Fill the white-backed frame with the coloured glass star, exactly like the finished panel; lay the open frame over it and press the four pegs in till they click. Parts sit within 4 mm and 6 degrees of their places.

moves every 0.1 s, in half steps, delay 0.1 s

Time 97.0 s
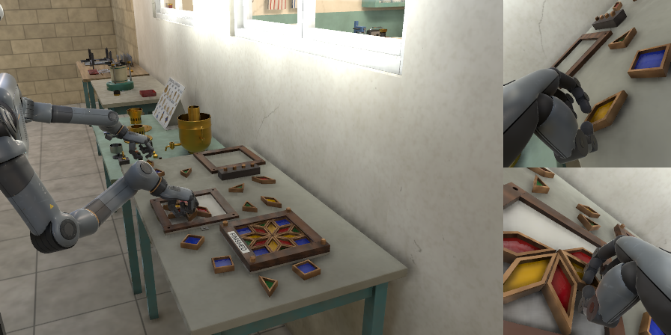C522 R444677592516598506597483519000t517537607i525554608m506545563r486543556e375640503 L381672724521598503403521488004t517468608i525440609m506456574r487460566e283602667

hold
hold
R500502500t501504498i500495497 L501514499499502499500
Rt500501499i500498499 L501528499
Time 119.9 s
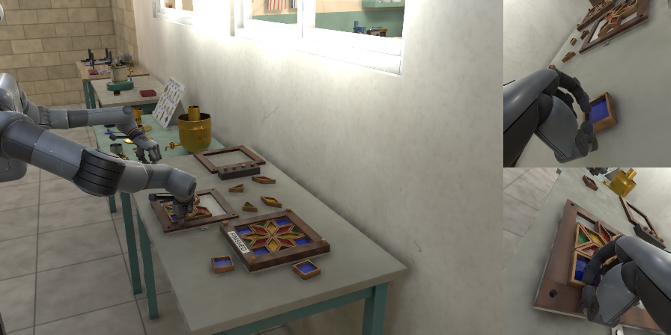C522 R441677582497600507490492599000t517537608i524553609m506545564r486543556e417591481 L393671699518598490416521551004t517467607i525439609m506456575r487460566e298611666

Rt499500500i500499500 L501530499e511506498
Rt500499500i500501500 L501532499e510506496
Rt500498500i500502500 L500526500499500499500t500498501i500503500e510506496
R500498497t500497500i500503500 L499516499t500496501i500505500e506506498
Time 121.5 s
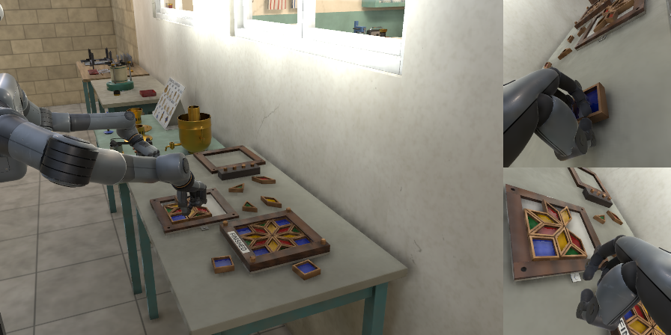C522 R454656559499600503541498591004t517532608i525561609m506543575r487540567e409576460 L393676698519598489416522551000t517463607i525446608m506456569r487460561e299612665

R538462431497546500500 L528434427503510503500
R530472446497536500500 L540458400503512503500i500505498m500500497r500499498
R524482460497526500500 L546484389504514504500
R512490481497514500500 L548498382504516504500e517506498
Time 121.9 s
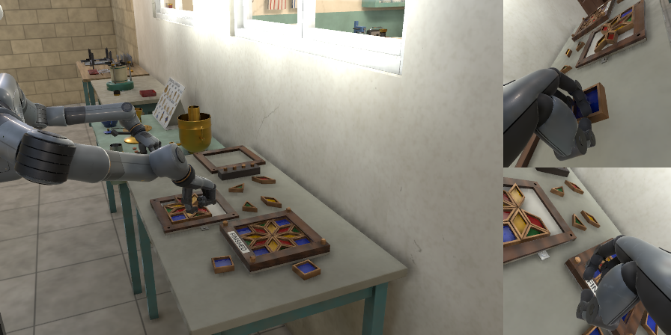C522 R462648545500600501568499573004t517532608i525561609m506543575r487540567e403572453 L399664684516598490419519556000t517462607i525446608m506456566r487460558e295608667

R504496496500504500500 L548500385503516503500m500499498r500499499e527508497
L546500384503516503500
R499500499500500500500 L545500382503516503500
L547498381503514503500
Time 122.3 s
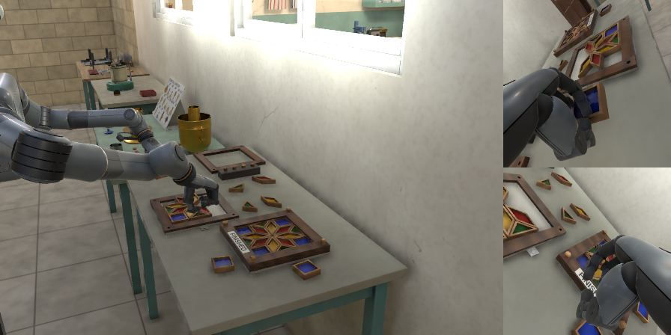C522 R463647543500600501573499568004t517532608i525561609m506543575r487540567e402571452 L410664656511599492427514567000t517462607i525447608m506455563r487458557e303612666

L546500384503514503500
L543502395503514503500
L537506406501512504500
L528514429500510503500
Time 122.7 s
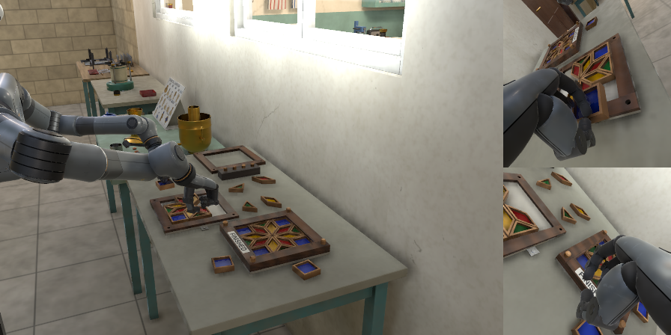C522 R463647542500600500573500568004t517532608i525561609m506543575r487540567e402570452 L420664633507599493434510574000t517462607i525447608m506455563r487458557e315616662

L518520454501506501500
L507516478
hold
hold
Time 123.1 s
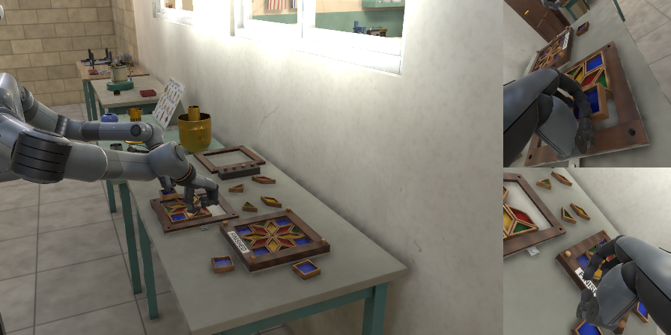C522 R463647542500600500573500568004t517532608i525561609m506543575r487540567e402570452 L423668624505600493437509577000t517462607i525447608m506455563r487458557e319618660

hold
L497512503500502500500
L494524502501502501500
L496524501
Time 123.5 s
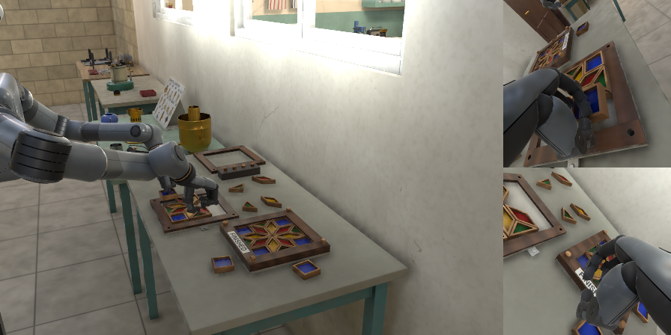C522 R463647542500600500573500568004t517532608i525561609m506543575r487540567e402570452 L423668624506600493437509577000t517462607i525447608m506455563r487458557e319618659

L500514500503500500500
L506510498
R500500500 L507508496
L506510498
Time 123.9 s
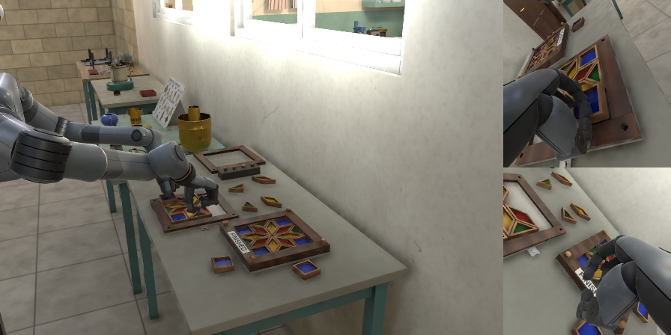C522 R463647543500600500573500569004t517532608i525561609m506543575r487540567e402571452 L423673624505600495437507577000t517462607i525447608m506455563r487458557e320619658

L501512499
L499514501
L496514501
hold
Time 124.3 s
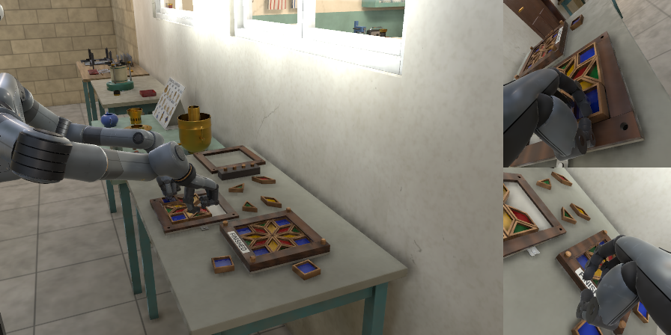C522 R463647543500600500573500568004t517532608i525561609m506543575r487540567e402571452 L423675624505600495437507578000t517462607i525447608m506455563r487458557e320620658

L500502500t503494498i500506497r500499500
hold
hold
R509508522504488499500 L499502501t502496498i500505497
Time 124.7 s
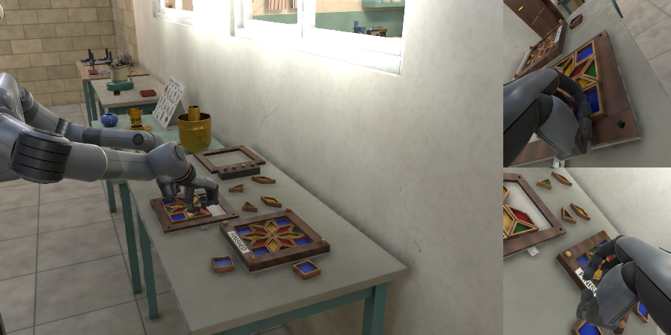C522 R463647543500600500573500568004t517532608i525561609m506543575r487540567e402571452 L423676624505600495437507577000t517462607i525447609m506455563r486457557e320620657

R517520546509474498500 Lt501499499i500502499
R526530571513462494500 Lt500501500i500499500
R532536587516454491500 L501500501t500501500i500498500
R532536590516452491500 L501498501t500502500i500497500
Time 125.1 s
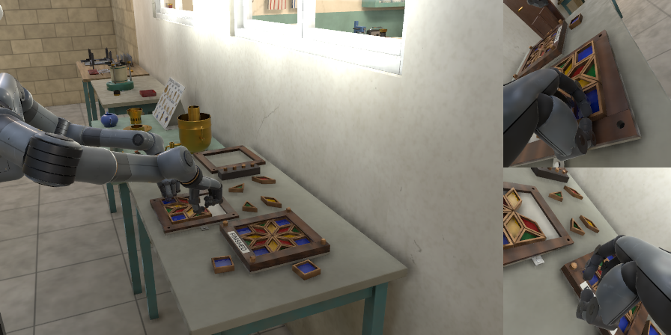C522 R466650551501600506560494580004t517532608i525561609m506543575r487540567e406575457 L423676624505600495437507577000t517463607i525446609m506455563r486457557e320620657

R529534581515456490500 L501496501t500503500i500497500
R524526567512464489500 L500490500t500504500i500496500
R517520549509472492500 L499484499i500496500m500501505r500502504
R508508527506484495500 L499472499m500502507r500501505
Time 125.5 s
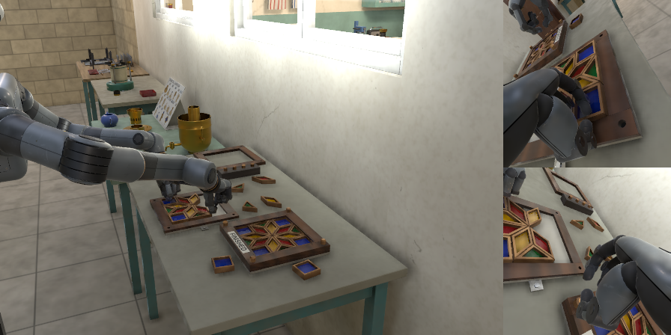C522 R473658569504598518532482593004t517532608i525561609m506543575r487540567e416581472 L423675624505600495437507577001t517466607i525442609m506455563r486457557e320620658

L500458497m500502507r500501505
L500442497m500500506r500501505
L499432499m500499505r500501505
L500438500
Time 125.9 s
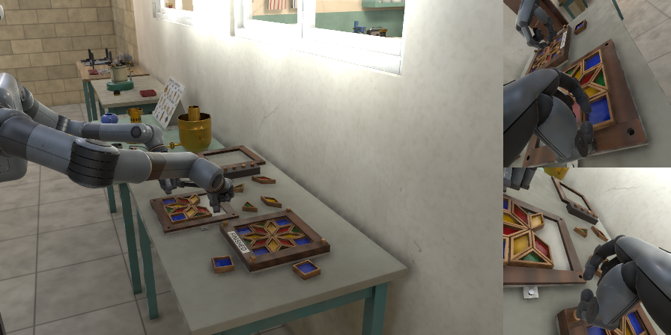C522 R474659573505598521525479595004t517532608i525561609m506543575r487540567e417584475 L423665624505600495437507577003t517468607i525440609m506457572r487459564e319616661

L501454501
L501474501
hold
hold
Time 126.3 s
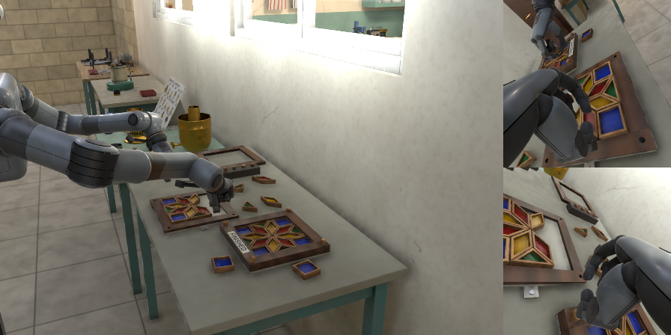C522 R474659573505598521525479595004t517532608i525561609m506543575r487540567e417584475 L423656624505600495437507577004t517468607i525440609m506456575r487460566e320614662

R500500500
hold
hold
hold
L499500499
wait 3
B500500503
B500500511
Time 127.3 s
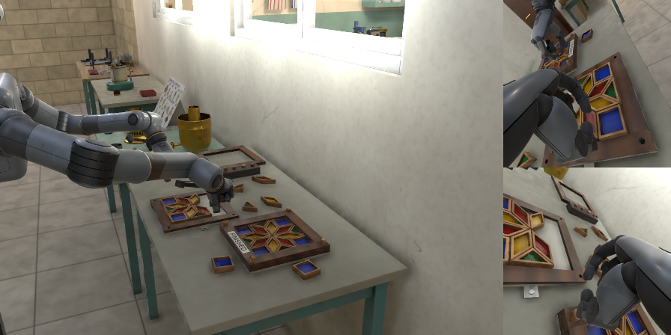C522 R474659573505598521525479595004t517532608i525561609m506543575r487540567e417584475 L423656624505600495437507577004t517468607i525440609m506456575r487460566e320614662

B500500524
R498500504 B500500538
L498500504 B500500550
B500500559
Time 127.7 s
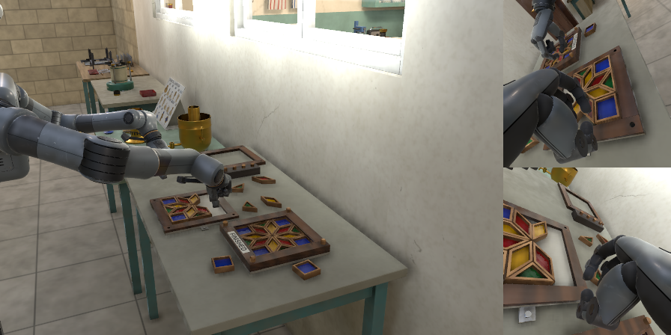C522 R471659586503598521517479596004t517532608i525561609m506543575r487540567e421584482 L417656632505600495431507572004t517468607i525440609m506456575r487460566e313614662

L497500503 B500500566
R499498501 B500500572
L497500500 B500500577
B500500579
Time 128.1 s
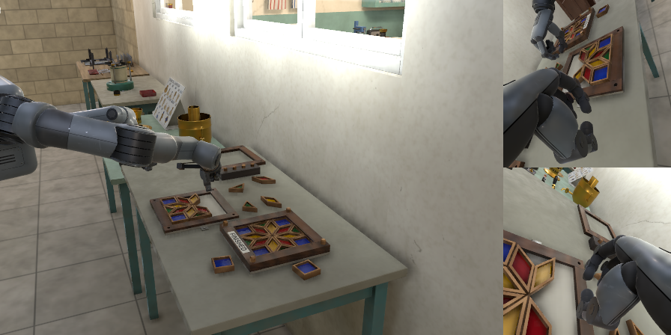C522 R458659622499598521495479598004t517532608i525561609m506543575r487540567e433584511 L393656655506600497417507555004t517468607i525440609m506456575r487460566e284614660

R499500501 L499500501 B500500578
B500500574
B500500569
B500500561
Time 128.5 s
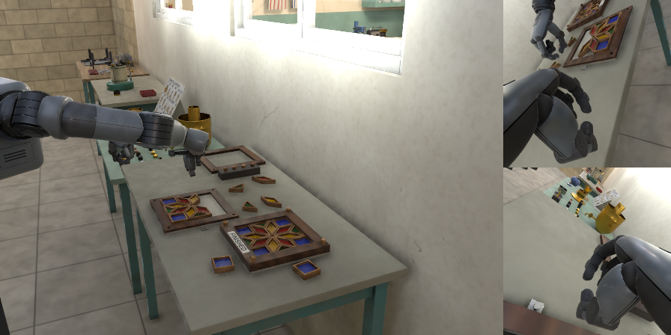C522 R439659650494598520476479595004t517532608i525561609m506543575r487540567e437584533 L370657670507600498407507537004t517468607i525440609m506456575r487460566e264614654

B500500551
R503500497 L501500499 B500500541
L503500497 B500500529
R503500497 B500500516
